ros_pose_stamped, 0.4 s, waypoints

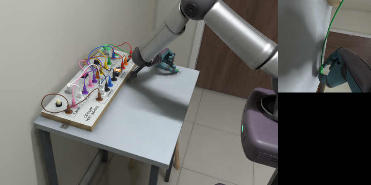R 449 -312 834, -76 -33 -56, 39 -92 1, 8, tips 15 30 124, 15 64 125, 6 43 74, -10 40 66, -21 39 60. Base. Camera 288 787 1534, 22 -76 -61, -94 -32 7
pose: {position: {x: 0.4489, y: -0.3120, z: 0.8343}, orientation: {x: 0.866, y: 0.171, z: -0.460, w: 0.098}}
gripper: {position: 0.0083}
thumb: {thumb_x: 0.0148, thumb_y: 0.0302, thumb_z: 0.1240}
index: {index_x: 0.0151, index_y: 0.0636, index_z: 0.1250}
middle: {middle_x: 0.0064, middle_y: 0.0434, middle_z: 0.0741}
ring: {ring_x: -0.0096, ring_y: 0.0401, ring_z: 0.0661}
little: {little_x: -0.0214, little_y: 0.0387, little_z: 0.0597}
base: {forward: 0.0000, left: 0.0000, turn_left: 0.000}

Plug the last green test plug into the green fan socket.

pose: {position: {x: 0.4489, y: -0.3124, z: 0.8287}, orientation: {x: 0.866, y: 0.169, z: -0.459, w: 0.101}}
thumb: {thumb_x: 0.0148, thumb_y: 0.0303, thumb_z: 0.1239}
index: {index_x: 0.0156, index_y: 0.0640, index_z: 0.1250}
middle: {middle_x: 0.0063, middle_y: 0.0435, middle_z: 0.0735}
ring: {ring_x: -0.0096, ring_y: 0.0400, ring_z: 0.0660}
little: {little_x: -0.0209, little_y: 0.0388, little_z: 0.0591}
base: {forward: -0.0002, left: 0.0001, turn_left: 0.000}
